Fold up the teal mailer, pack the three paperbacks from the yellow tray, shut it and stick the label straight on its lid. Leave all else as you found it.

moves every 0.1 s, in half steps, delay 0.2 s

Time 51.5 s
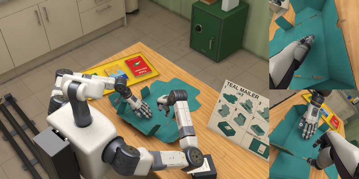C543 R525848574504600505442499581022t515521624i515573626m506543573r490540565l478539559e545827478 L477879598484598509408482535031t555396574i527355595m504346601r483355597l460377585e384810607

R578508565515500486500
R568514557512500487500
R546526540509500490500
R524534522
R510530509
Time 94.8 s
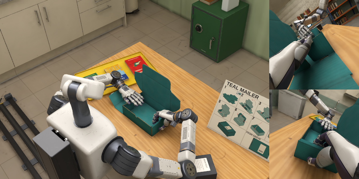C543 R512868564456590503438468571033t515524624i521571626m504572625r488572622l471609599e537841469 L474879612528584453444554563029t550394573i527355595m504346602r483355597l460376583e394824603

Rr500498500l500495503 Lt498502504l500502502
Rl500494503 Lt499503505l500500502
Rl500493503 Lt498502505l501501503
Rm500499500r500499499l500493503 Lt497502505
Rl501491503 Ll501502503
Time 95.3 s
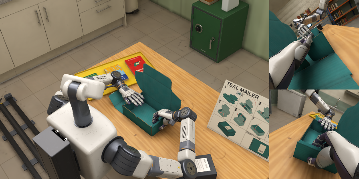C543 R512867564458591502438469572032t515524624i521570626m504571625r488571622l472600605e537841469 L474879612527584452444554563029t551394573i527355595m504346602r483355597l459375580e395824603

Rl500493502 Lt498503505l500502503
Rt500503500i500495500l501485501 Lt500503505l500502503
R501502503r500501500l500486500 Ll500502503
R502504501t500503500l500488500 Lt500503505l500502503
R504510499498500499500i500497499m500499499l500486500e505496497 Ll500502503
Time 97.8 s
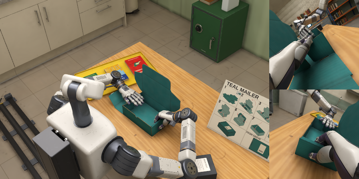C543 R513869563459591500436471571004t516537626i523557624m503556622r488556618l471594606e538840469 L474879612528584453444554563030t551395575i527355595m504346602r483355597l460376584e394824603

Ri498488495l497511493 Lt499501503
Lt499501503
Lt498501503l500502502
Lt500502502l499501501
R504510501500502506500t502516495i499493497m501492495r501493496l499503498
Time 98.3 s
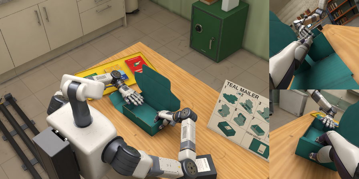C543 R513869563459591500436471571004t516537626i522557624m502556622r488556618l465613596e538840469 L474878612529584454445554564029t550395575i527355595m504346602r483355597l460377586e394824603

R504516501500500515500 Lt502502502
R504522499505498523500 Lt501501502l500501500
R504530499517500526500i500492497l500502498 Lt500501502l500501500
R504536499519502521500i500491497 Lt500501502l500501500
R503540499511502512500t501509497i500494498m501495497r500495498 Ll499501499
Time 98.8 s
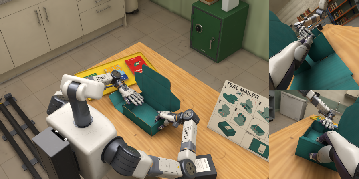C543 R513870563449586502438462569005t516538626i521559625m502557622r489556618l464616594e537841470 L474878612529584454445554564030t550395575i527355595m504346602r483355597l460377586e394824603

R500544500 Ll499500499
R497548501 Ll499500498
R497550501 Ll499499497
R497554501 Ll499498496
R497554501t499505499i499494499m501495498r500495498 Lt502502502l499498495
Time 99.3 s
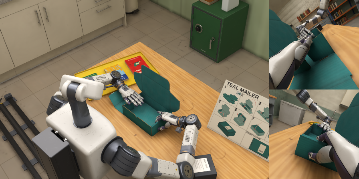C543 R513871563444582509441453565006t519539625i523562625m502558622r488557618l465616593e534844469 L474878612528584454445554564029t549394574i527355595m504346602r483355597l460377586e394824603

Ll499498496
R496552501 Ll499498495
Ll499498495
Ll499498494
Rt496505499i498500500r500497500l499502498 Ll499498495
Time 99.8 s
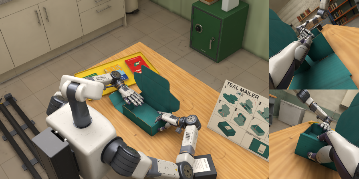C543 R513872563444582510441452565009t521538625i523565626m502558622r488557618l465616593e534845470 L474879611528584453444554563029t549394574i527355595m504346602r483355597l460374582e395824603

Rt498503499i499500500m502495497r500498500l497501499 Lt502502503l499499495
Rl496501499 Ll499500497
Rl496501499 Ll500501500
Rl497501499 Lt501503505l501502505
Rm500495498l499501499 Lt501504505l501503507
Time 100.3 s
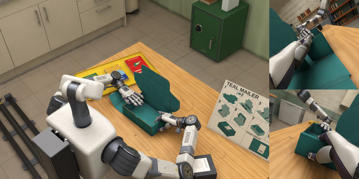C543 R513872563445583510440452564011t521537625i522568626m504558621r488558619l462618592e533845469 L473879611527584452443554563028t550393572i527355595m504346602r483355597l458373576e395824603

Rt498503500i500498500r500499500l501502498 Lt501504506l501503507
hold
Lt501503505l501502503
Ll501503504
Ll501503504
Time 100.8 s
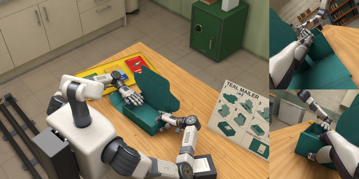C543 R513873563445583510440452564013t522536626i523569626m503557621r487559619l462620589e533845469 L474879611527584452444554563029t550394574i527355595m504346602r483355597l460376583e395824603

R499542497 Ll500503504
hold
Ll500502503
R499544497
R499548497 Ll500501502
R499554497 Ll500504505
R499560497 Ll501505505
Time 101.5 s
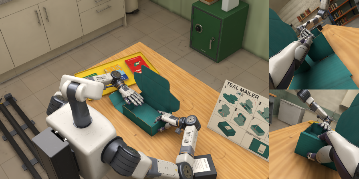C543 R513873563445583511440452564013t522536626i523570626m503557621r487559619l462620589e533845469 L474878612528584453444554563029t550395575i527355595m504346602r483355597l460377585e395824603

R499562497l500501498 Ll500502501
Rt498503499 Ll500500499
Lt501502502l500499499
Ri500497499r500498500l498501499 Lt502502503
Ri500497500 Ll501500500
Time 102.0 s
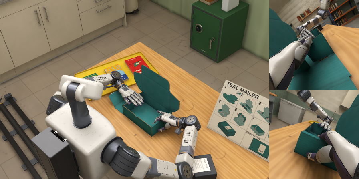C543 R513873564446583512439452563014t523535625i523571626m503556621r487560619l463620589e533845470 L473879611527584453444554563029t548394574i527355595m504346602r483355597l460378586e395824603

R497556495487502508500t497503500i500498500 Ll500500499
R497540495484502505500t499501500i500499500m500499499r500498499l500499501 Lt501502503l500499499
R497524495480502502500t500499500i499500500m500501500r500500499l501499501 Lt501503503
R497512497482502503500t500497500i500502500m500503500r500502500 Lt501503503
R497500497t501494500i500505500m500504500r500505500l501498502 Lt502504504
R498488499t497489499i499506499m500511502r500509501l505494507 Lt500502504l499502502
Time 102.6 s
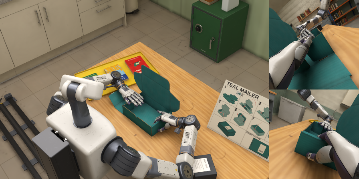C543 R513873563448585508439456566016t523534626i523572626m503558621r487562619l462621588e534845469 L474879612527584453444554563029t550394574i527355595m504346602r483355597l461376584e395824603

R499478502493500502500t494491499i499502499m500514503r500511502l507490510
R495474509491504489500t493494499i499496499m501513503r500507502l508487511e518480502 Lt499502504l499502503
R491478514488506477500i499493500m502509503r500500501l504494505e524472503 Lt498502504l499502502
R492488512492504481500m501503502l503494504
Rt499500500m500495500
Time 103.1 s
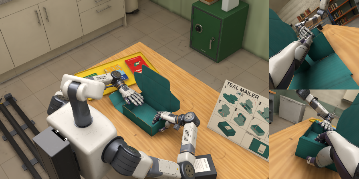C543 R512869563450586504439461569036t518524625i522576625m503574624r487574621l469611598e536843468 L474879612528584453444554563029t551394574i527355595m504346602r483355597l460376584e394824603

R503504505t499500500m500493499r501498500l501495503 Lt499501503
Rm500494499r501498500l501495503
Rl500495503 Ll498500500
Rr500498500l500494503 Lt500502502
Rl500493504 Lt501502503l499500499
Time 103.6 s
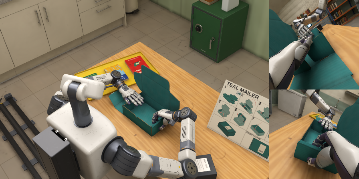C543 R512867564457590502437469571033t515523625i521570626m504572625r488572622l472603603e538840469 L474878612528584454445554564029t550395575i527355595m504346602r483355597l461378587e394823603

Rl501491504 Lt501502503l499501499
Rl501491503 Lt500502503l499501500
Rl500491502 Lt501503503l499501499
Rl500492501 Ll499500499
Rl500492500 Lt502503503l499500498
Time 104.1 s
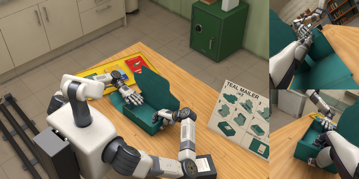C543 R512867564457590502437469571032t515523625i521570626m504571625r488571622l473591608e538840469 L474878612528584454445554564029t551395575i527355595m504346602r483355597l460378586e394823603

Rr500498499l500491500 Lt502502503l499499497
Rt500504500i500495500m500495500r500499500l500491500 Ll499498496
R503504503l500488500 Lt500501503l499498495
R505506504498500499500t500502500i500498500m500499500l500495500 Ll499498495
R506512500496500499500t500505499i500498499m500499499r500499500l500492500 Ll499498495
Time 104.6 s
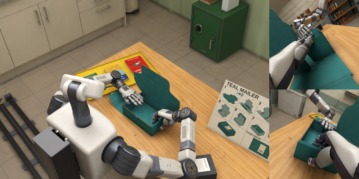C543 R512867564457590502437469571031t515524625i521569626m504570625r488570622l472577609e538840469 L474879612528584454445554563030t551395574i527355595m504346602r483355597l460377585e394823603

R507514498t501511497i500495498m500498499r500498499 Ll499498495
R509516497t501514496i500492498m500496499r500497499 Lt501503503l499498495
R509514497t501512496i499492498m500497499 Ll499498495
Rt500509497i499491498m500496499l500497500 Ll499498495
Rt499504499l500497500 Ll499498495
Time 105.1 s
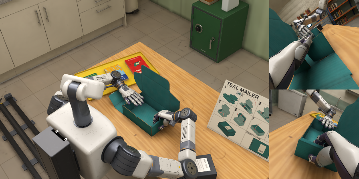C543 R513869563458591501437470572017t516534623i521565625m504567625r488568621l472566609e538840469 L474879612528584453444554563029t551394574i527355595m504346602r483355597l459373580e394824603

Rt499501500 Lt501502504l498499496
Rt499500501i500497500 Ll498499496
Rt499498501i500499500m500500501l501499500 Lt500502504l498500497
Rt498496501r500501500 Ll499500497
Rt499496501i500499500 Lt500503504l499500498
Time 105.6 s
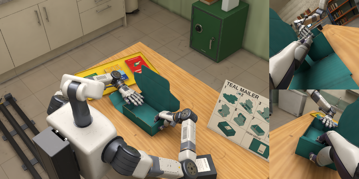C543 R513870563458591501437470572010t516538622i521561625m504563624r488567621l472563609e538840468 L474879612528584453444554563029t551394574i527355595m504346602r483355597l459372577e395824603

Rt501511499i500499501m500486493r499490499l500514500 Ll499500498
Ri500485494r500486495l501514500 Ll500500498
Rt502512499i500485494m501486493r501486494l502514500 Lt500502504l500500498
Rt502518496m501487493r502487493l500514498 Ll500500498
Rt503522493m501487492r502487493l498513498 Ll499501498
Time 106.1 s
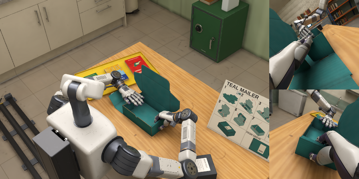C543 R513870563458591501437470572005t515538624i521559624m504558623r487558619l473575610e538840468 L474879612528584453444554563029t550394574i527355595m504346602r483355597l459372578e395824603

Rt502522493r501487493l496513497 Lt500503504l499501499
R501502503500502500500l496513496 Ll499501498
Rl496512495 Lt500503505l500502502
Rt502522492l497512494 Ll500502503
Rl497512494 Lt499503506l500503505
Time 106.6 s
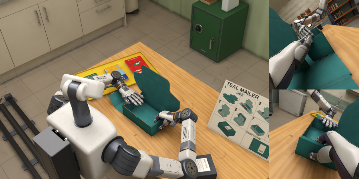C543 R513870563458591500437471572004t516538625i522558624m505557622r487557618l470593607e538840469 L474879612527584452444554563029t550394573i527355595m504346602r483355597l459373577e395824603

Rl497511493 Lt499503506l500502504
hold
Ll501502503
Rl499502499 Lt499503506l501502503
R504508501501500511500t501513496i499493498m500492496r501492496 Lt499504506l501502503
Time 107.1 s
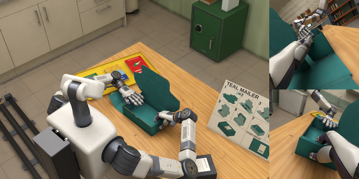C543 R513870563458591500436471572004t516538625i522558624m505557622r487557618l466610599e538840469 L474879612527584452444554563029t551394574i527355595m504346602r483355597l459375581e395824603

R504516501501498517500
R504522501503498518500l499502499 Lt498503506l501501503
R502528501505500512500i500492497m500492495 Lt497502505
R502534501l500502499 Ll500501501
R500540500 Lt498502504l500502502
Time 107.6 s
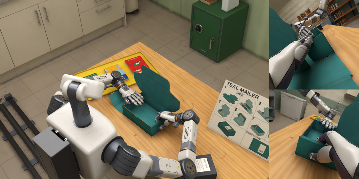C543 R513870563450587501438464569005t516538625i521559625m505558623r486557618l464612597e537841470 L474879612527584452444554563029t550395575i527355595m504346602r483355597l460376583e395824603

R499544502
R499546502 Ll501502502
R500546500
R498548499l499501499 Ll501502503
R498548499t498508498i499495499m500495498r501495498 Lt500502504l500500501
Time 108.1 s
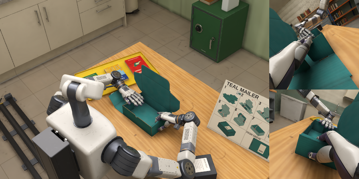C543 R513872563449586502438462568005t519538625i522560624m505558622r486556617l464614595e536842471 L474879611527584452444554563029t549394575i527355595m504346602r483355597l460378586e395824603

Rt498508498l498501499
Rl498501499 Lt501503504
Ri500494498l498501499 Lt501503503
Rl499501499
Rt497503499i499499500m500495497r501498500l498501499 Lt502503504l500501501
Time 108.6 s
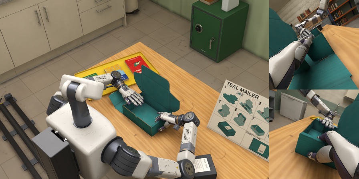C543 R513873563450587503438462568006t520537626i522560625m505558622r486556617l462616594e535842471 L474879611527584453444554563029t550394575i527355595m504346602r483355597l460377585e395824603

Rl497501499
Rl496500499 Lt501502504
Rl496500499 Lt502503504
Rl497501499 Lt503504504
Rl499501499 Lt502503503
